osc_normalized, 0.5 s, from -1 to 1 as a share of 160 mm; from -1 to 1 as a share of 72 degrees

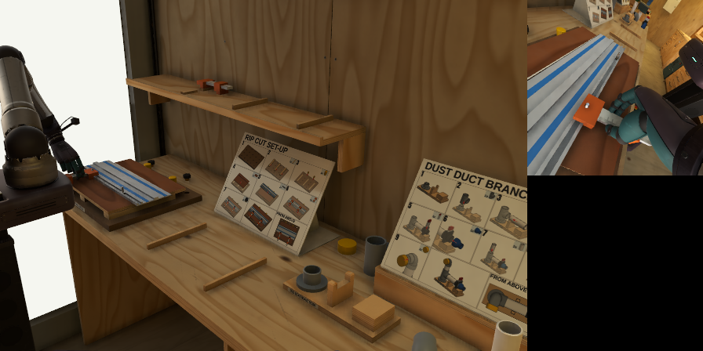R 329 357 79, 18 -1 -98, -1 -100 1, 20, tips 15 28 124, 24 62 125, 6 63 126, -10 43 55, -22 42 51. Base. Camera -380 -1495 811, 62 69 -37, 74 -67 -1

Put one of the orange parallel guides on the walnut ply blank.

[-0.002, 0.001, 0.000, 0.000, 0.000, 0.000, 0.11, -0.018, -0.284, 0.077, 0.017, 0.195, 0.036, 0.005, 0.201, 0.038, 0.001, -0.014, 0.027, -0.002, -0.013, 0.025, 0.000, 0.000, 0.000]
